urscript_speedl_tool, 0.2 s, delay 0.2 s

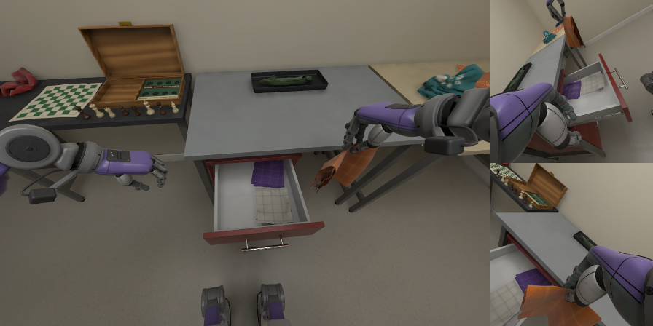R 246 288 252, -3 100 8, -34 -9 94, 0, tips 11 36 125, 22 49 125, 5 53 126, -13 47 121. L -252 397 207, 0 100 0, -91 0 -42, 21, tips 15 -29 124, 21 -65 125, 4 -64 125, -13 -65 122. Base. Head -5 55. Camera 1260, 0 82 58, 100 0 0

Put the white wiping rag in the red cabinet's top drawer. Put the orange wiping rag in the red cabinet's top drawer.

speedl(in_tool([0.000, 0.000, 0.000, 0.00, 0.00, 0.00]), a=5) # right
rq_move(255) # right
set_thumb([0.000, 0.000, 0.000]) # right
set_index([0.000, 0.000, 0.000]) # right
set_middle([0.000, 0.000, 0.000]) # right
set_ring([0.000, 0.000, 0.000]) # right
speedl(in_tool([0.009, -0.067, 0.001, 0.00, 0.00, 0.00]), a=5) # left
rq_move(199) # left
set_thumb([0.000, 0.000, 0.000]) # left
set_index([0.000, 0.000, 0.000]) # left
set_middle([0.000, 0.000, 0.000]) # left
set_ring([0.000, 0.000, 0.000]) # left
set_base([-0.012, 0.063, 0.00])
set_head([0.00, 0.00])
